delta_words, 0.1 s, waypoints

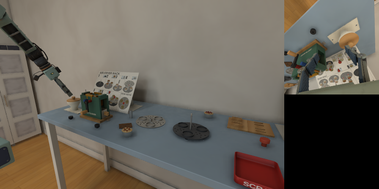R -490 210 934, 37 87 33, -62 -3 79, 92. Base. Camera 373, -1 25 97, 100 2 0

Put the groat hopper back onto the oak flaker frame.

R left 35 down 20 away 32 tipaway 1 cw 5 tipright 2 open 12 B500500500
